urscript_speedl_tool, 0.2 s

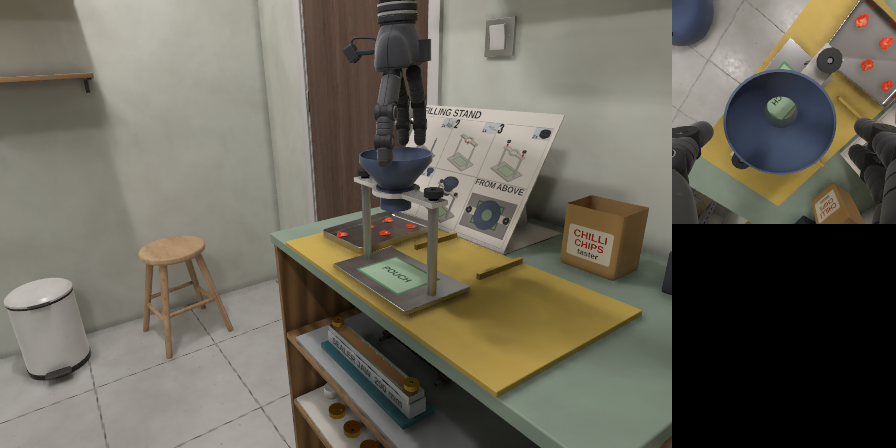R 98 127 735, 1 100 0, 38 0 92, 143, tips 0 -84 177, 15 81 178, -15 81 178. Base. Camera 386, -2 34 94, 100 5 0

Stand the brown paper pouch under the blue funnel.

speedl(in_tool([-0.179, 0.048, -0.053, -0.05, -0.49, -0.58]), a=5)
rq_move(17)
set_thumb([0.000, -0.011, 0.001])
set_index([0.000, 0.014, 0.001])
set_middle([0.000, 0.016, 0.003])
set_base([0.000, 0.000, 0.00])
